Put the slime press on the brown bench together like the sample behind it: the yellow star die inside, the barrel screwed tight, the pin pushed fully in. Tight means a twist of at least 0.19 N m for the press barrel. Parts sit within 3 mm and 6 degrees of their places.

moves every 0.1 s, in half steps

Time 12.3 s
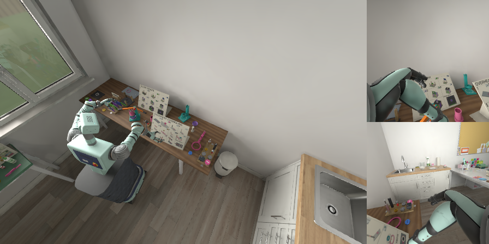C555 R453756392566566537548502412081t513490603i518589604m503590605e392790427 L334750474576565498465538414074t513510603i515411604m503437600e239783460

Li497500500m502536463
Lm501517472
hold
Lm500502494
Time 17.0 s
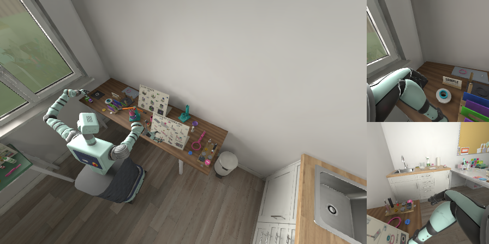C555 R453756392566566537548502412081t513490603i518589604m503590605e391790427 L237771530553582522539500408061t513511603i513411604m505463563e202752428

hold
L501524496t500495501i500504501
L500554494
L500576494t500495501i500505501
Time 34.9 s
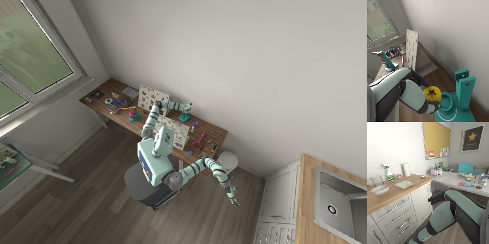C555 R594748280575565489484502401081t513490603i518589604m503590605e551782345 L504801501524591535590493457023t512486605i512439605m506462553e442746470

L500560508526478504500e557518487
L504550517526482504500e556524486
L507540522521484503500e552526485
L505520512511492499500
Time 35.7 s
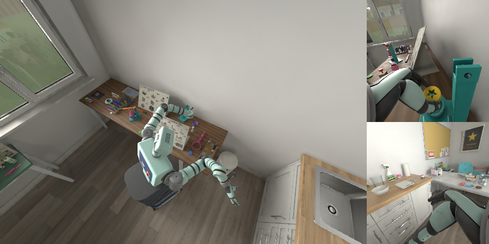C555 R594748280575565489484502401081t513490603i518589604m503590605e551782345 L505813506515582555596502471023t512486605i512439605m506462553e454750467

L499514499501500499500
L501526499501500496500e514512496
L500526497e515508495
L497518497e511510497
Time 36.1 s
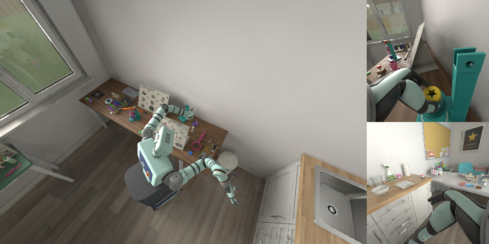C555 R594749280575566489484502401081t513490603i518589604m503590605e551782345 L505819506516581556596501471023t512486605i512439605m506462553e455752467

L497512497e511510497
L499510499t500491499i502509498e510506495
R499498499 Lt500497500i501503500
L499500499t500501500i500499500
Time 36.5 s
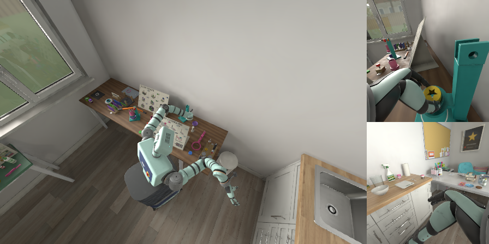C555 R594749280575565489484502401081t513490603i518589604m503590605e551782345 L505821506516581556596501472023t513486605i513438605m506462553e457752467

Lt500501500i499499500
Lt499502500i499498500
Lt499502500i499497500
Lt499506500i499492500m500500501
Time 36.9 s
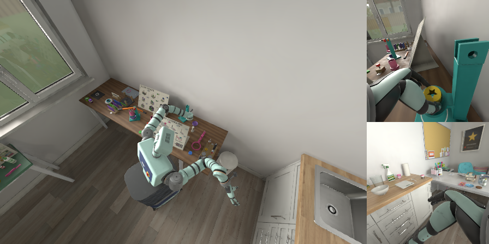C555 R594749280575566489484502401081t513490603i518589604m503590605e551782346 L505821506516581556596501471026t513488605i513437605m506462553e457752467

Lt500509500i500488500m500501505
Li500489499m500502506
Lt501503500i501496500m500501506
Lt500498500i500501500m500500505
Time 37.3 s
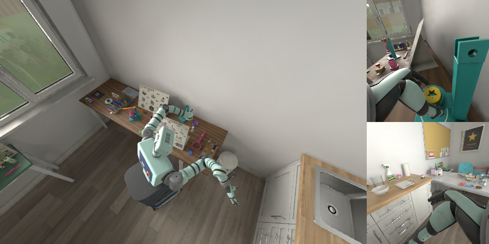C555 R594749280575566489484502401081t513490603i518589604m503590605e551782346 L505822506516581556596501471039t512496605i512425605m506464558e457753467

Li500503500
hold
Lm500500501
hold
L499492499
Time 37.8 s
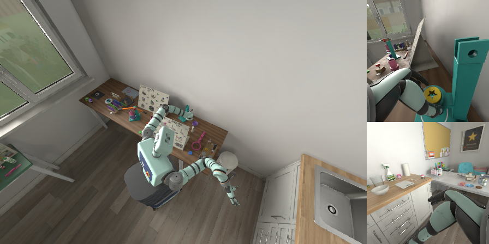C555 R594749280575566489484502401081t513490603i518589604m503590605e551782345 L505821506516581556596501471035t512493605i513428605m506464562e456753467

L499476499
L497456497t500503500i500496500
L487438494497496500500t500509500i500491500
L473430491496490502500t500510500i500490500
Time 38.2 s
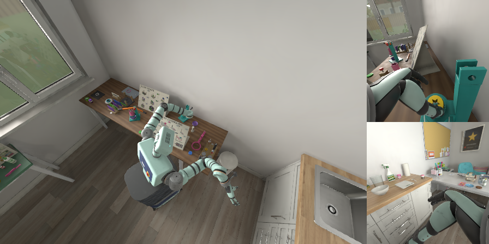C555 R594749280575566489484502401081t513490603i518589604m503590605e551782346 L503811505515582555596500473043t512498605i512422605m506464562e454747467

L448438488490480502500
L422452488486472504500
L408468495485468502500
L404478502483466501500
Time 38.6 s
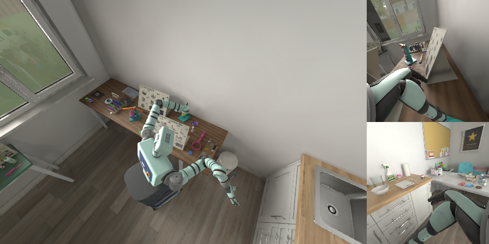C555 R594749280575566489484502401081t513490603i518589604m503590605e551782345 L486802503504587549600499493050t512504605i512418605m506464562e443738468

L403488509482466502500
L403494512483468501500
L403500512484468499500
L403504512484468499500
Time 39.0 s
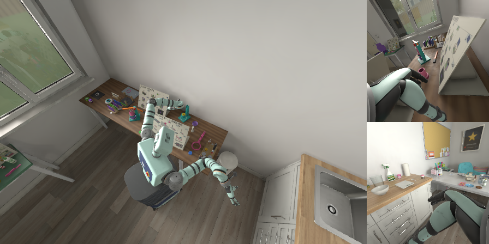C555 R594749280575566489484502401081t513490603i518589604m503590605e551782345 L464802506494593536598500518050t512504605i512418605m506464562e428737470

L403508512483468498500
L404510510484468497500
L407512508486468495500
L410514505486468495500
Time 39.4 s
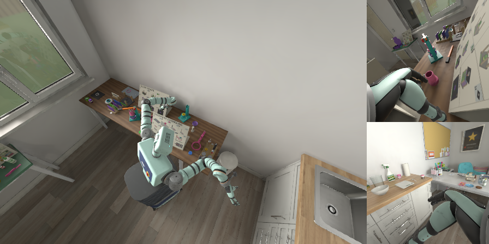C555 R594748280575566489484502401081t513490603i518589604m503590605e551782345 L443806508490597523591500541050t512504605i512418605m506464562e414739470

L409516502486468495500
L412518496485468492500
L414520487487468491500
L417520479490470491500
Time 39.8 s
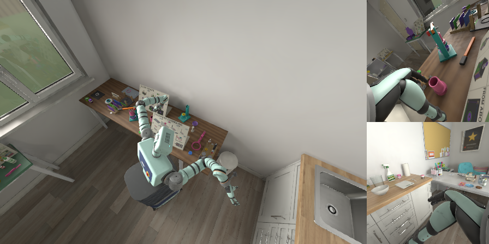C555 R594748280575566489484502401081t513490603i518589604m503590605e551782346 L424811507492599510578500563050t512504605i512418605m506464562e401742468

L423520468488470489500
L430522461488470489500
L446518462491474492500
L461512465493480493500
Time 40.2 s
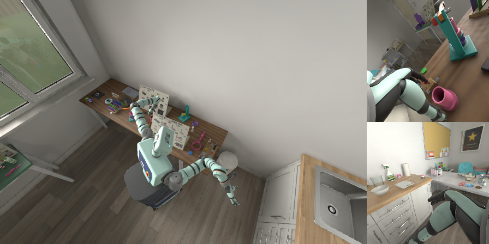C555 R593748280575565489484502401081t513490603i518589604m503590605e551782345 L410816499499600501563500577050t512504605i512418605m506464562e388744463

L480506477496488496500
hold
L500496497
hold
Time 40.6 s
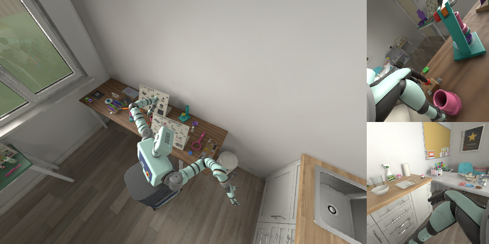C555 R594749280575566489484502401081t513490603i518589604m503590605e551782346 L409817497500600500561500580050t512504605i512418605m506464562e385745461

hold
Li501499500m499500504
Lt500503500i502497500m499497518
Lt500505499i504495500m498480536
Lt501506499i504495499m498454538
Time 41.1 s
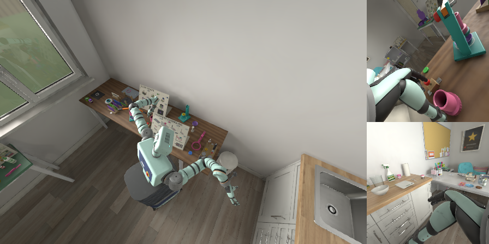C555 R594748280575565489484502401081t513490603i518589604m503590605e551782346 L409817497500600500561500579056t512506604i514414605m504461581e385745461

Li503496499m499455525
Lm500465508
Li501499500m501483500
Lt500501500m500492499
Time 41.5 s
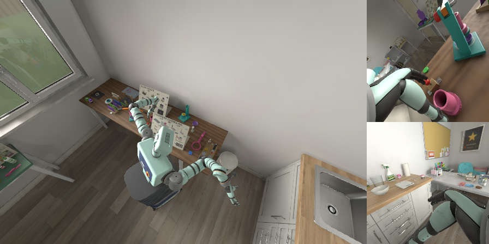C555 R594748280575565489484502401081t513490603i518589604m503590605e551782346 L409817497500600500561500579081t513510603i517410604m503414606e385745461

hold
Lt500495501i500502501m500501500
L500514497t500488501i500507501m500508500
L498534496t500487501i500512501m500512500
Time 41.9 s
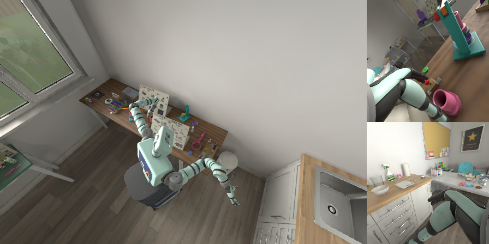C555 R594748280575565489484502401081t513490603i518589604m503590605e551782346 L409818497500600500561500579081t513507604i518413605m503413605e386745461

L500540497i500512500m500512500
L500536497t500500501i500501500m500500501
L500528497t500487499i500513500m500514500
L498520496t499495498i500507500m500508500
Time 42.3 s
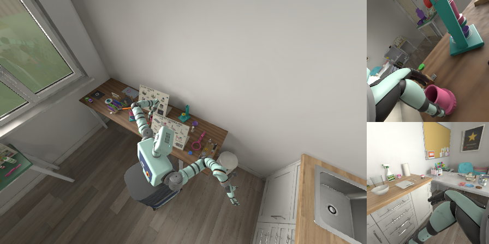C555 R594748280575566489484502401081t513490603i518589604m503590605e551782346 L409827497499600500561501579061t513497606i518424606m503423606e390746464

L498510496t500499498i500502499m500503499
Lt500505499
Li500495500
Lm500498500
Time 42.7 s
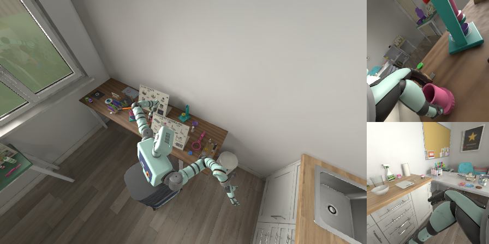C555 R594748280575565489484502401081t513490603i518589604m503590605e551782346 L409829497500600500561500579058t513496604i518425605m503426605e391746464

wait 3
L501496499
hold
hold
Lt500498500i500501500m500502500
Lt500494500i500505500m500505500
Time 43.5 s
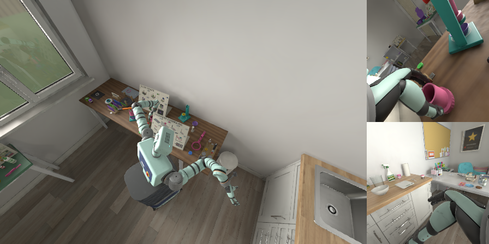C555 R594748280575565489484502401081t513490603i518589604m503590605e551782346 L409829497500600500561500579057t513495604i518425605m503426605e391746464

hold
Lt500495500i500505500m500505500
Lt500495500i500505500m500505500
Lt500495500i500505500m500505500
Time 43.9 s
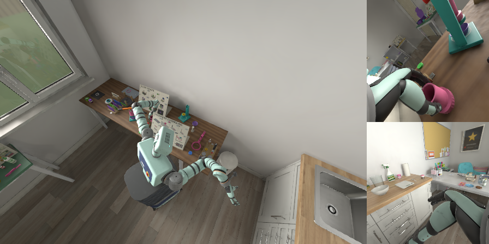C555 R594748280575565489484502401081t513490603i518589604m503590605e551782346 L409829497500600500561500579044t513489604i518432605m503433605e391746464

Li500505500m500505500
Lt500496500i500505500m500505500
Lt500501500i500505500m500500499
Lt500499500i500501500m500501500
Lt500492499i500504499m500503499
Lt501484498i500507499m500505499
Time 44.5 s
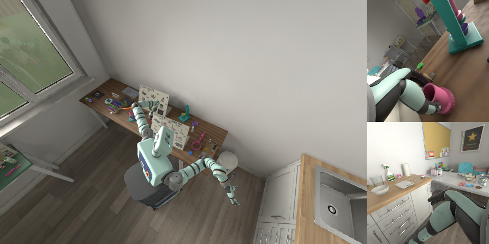C555 R594748280575565489484502401081t513490603i518589604m503590605e551782346 L409829497500600500561500579039t513487604i518437605m503435605e391746464

Lt501487498i500506499m500504499
Li500507499m500505499
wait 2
L500478497
L500460497
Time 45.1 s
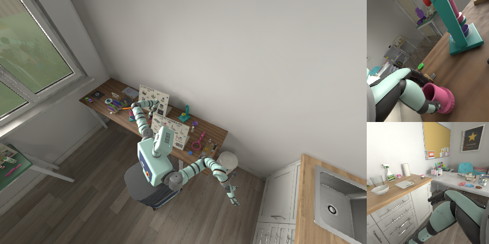C555 R594748280575565489484502401081t513490603i518589604m503590605e551782346 L409826497500600500561500579038t513486604i518437605m503435605e390746464

L500452497
L500452497t500487498i499509499m501506499
L499468499t500485497i499510498
Lt501483497i499511498m500507499
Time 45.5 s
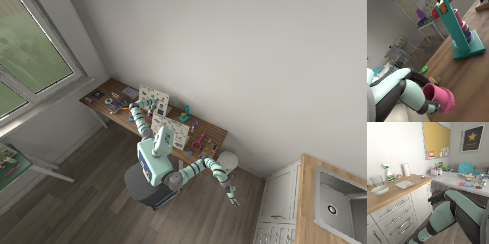C555 R594748280575565489484502401081t513490603i518589604m503590605e551782345 L409819497500600500561500579037t513486604i518437605m504436605e386745462

L500496497
Lt501486498i500508499m500506499
L503492497500502500500t500488499i500507499m501505499
L521478500500510500500
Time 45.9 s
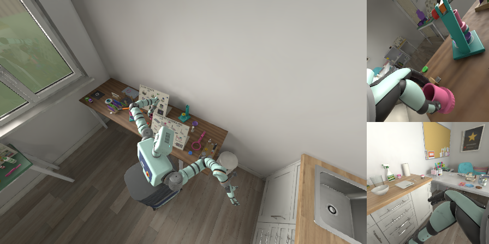C555 R594748280575565489484502401081t513490603i518589604m503590605e551782346 L410818497500600500562500578038t513487605i518437605m503436606e386745462

L544462502501520499500t500488498
L567454501501528499500t501488498
L585452501501532499500
L594458501501534499500t501487498
